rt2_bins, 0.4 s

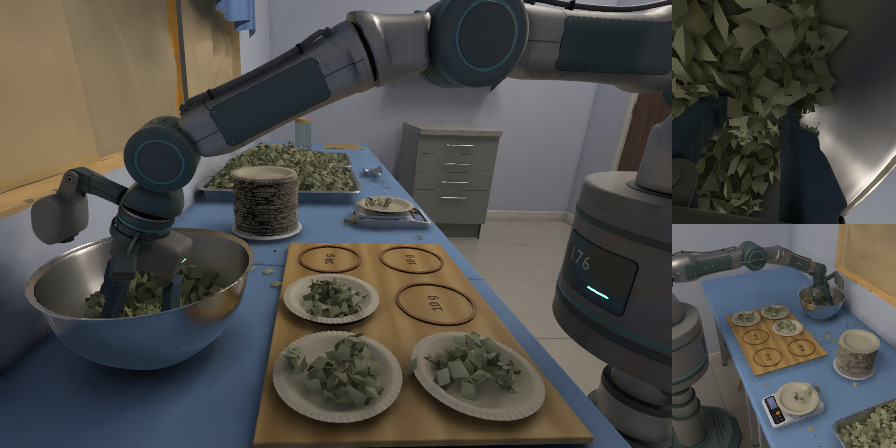R 888 71 40, 39 -4 -92, 91 -11 40, 62. Base. Camera 617 531 342, -6 -94 -33, -100 5 3

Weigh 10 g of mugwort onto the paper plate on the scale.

0 100 131 125 128 128 127 151 128 128 128
